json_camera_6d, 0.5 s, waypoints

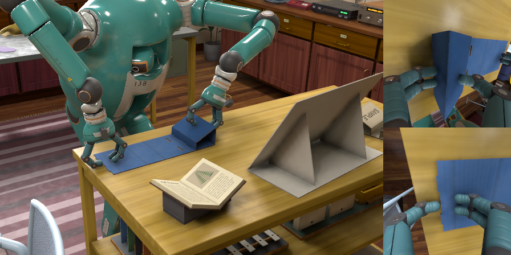R -245 104 1418, 12 86 49, 83 -36 43, 24, tips 0 -21 129, 12 20 131, -12 20 130. L 22 5 1567, -43 90 9, -71 -28 -64, 35, tips 0 27 127, 12 -24 130, -12 -24 130. Base. Camera 687, 1 -91 -41
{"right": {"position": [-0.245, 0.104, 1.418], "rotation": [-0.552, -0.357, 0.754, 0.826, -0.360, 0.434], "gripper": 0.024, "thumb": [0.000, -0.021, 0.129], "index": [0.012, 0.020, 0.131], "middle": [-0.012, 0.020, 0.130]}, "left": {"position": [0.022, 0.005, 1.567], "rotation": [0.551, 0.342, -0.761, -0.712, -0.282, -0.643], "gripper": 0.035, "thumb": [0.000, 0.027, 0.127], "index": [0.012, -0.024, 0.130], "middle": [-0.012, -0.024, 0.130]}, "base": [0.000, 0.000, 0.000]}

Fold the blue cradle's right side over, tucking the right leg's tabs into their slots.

{"right": {"position": [-0.237, 0.105, 1.423], "rotation": [-0.554, -0.359, 0.751, 0.824, -0.366, 0.433], "gripper": 0.024, "thumb": [0.000, -0.021, 0.131], "index": [0.012, 0.020, 0.130], "middle": [-0.012, 0.019, 0.130]}, "left": {"position": [0.022, 0.012, 1.571], "rotation": [0.559, 0.347, -0.753, -0.715, -0.259, -0.649], "gripper": 0.019, "thumb": [0.000, 0.023, 0.128], "index": [0.012, -0.022, 0.129], "middle": [-0.012, -0.022, 0.130]}, "base": [0.000, 0.000, 0.000]}
